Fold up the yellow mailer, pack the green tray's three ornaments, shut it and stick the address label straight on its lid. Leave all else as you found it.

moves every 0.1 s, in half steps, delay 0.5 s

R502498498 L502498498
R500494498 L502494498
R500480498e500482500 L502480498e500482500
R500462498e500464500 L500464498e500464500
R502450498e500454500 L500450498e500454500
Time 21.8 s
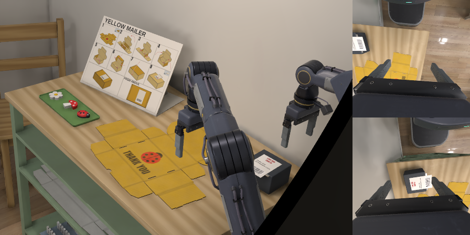C531 R613738625500600500423500437110e671673574 L530723583500600500423500436110e543673506

R502446498e500456500 L502446498e500456502
R502450498e500456500 L502448498e500456502
R500456498e500458500 L500458498e500458500
R500466498e498458502 L500468498e500458500
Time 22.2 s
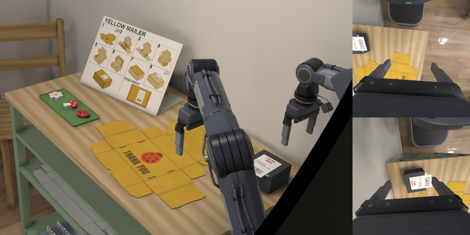C531 R612735626500600499423500437110e671672574 L530720583500600500423500436110e543672506

R500480498e498468502 L502480498e498468498
L502494498
R502500498
hold
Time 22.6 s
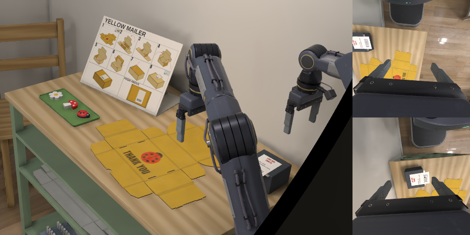C531 R613725625500600499423500437110e671662574 L530709582500600500423500436110e543663506

hold
hold
B499502497
B498506492
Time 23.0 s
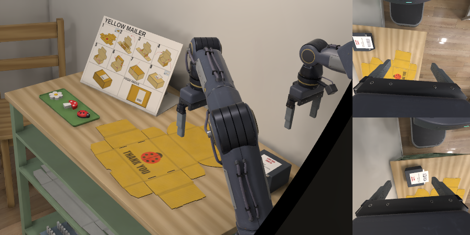C531 R613722625500600499423500437110e671656574 L530706583500600500423500436110e542656506

B497511485
B495515479
B493520472
B492525465
B491530458
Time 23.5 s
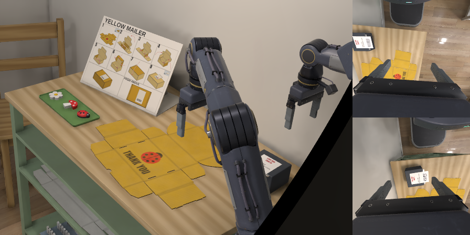C531 R613722625500600499423500437110e671656574 L530706583500600500423500436110e542656506

B490534452
B489538448
B487543442
B486546437
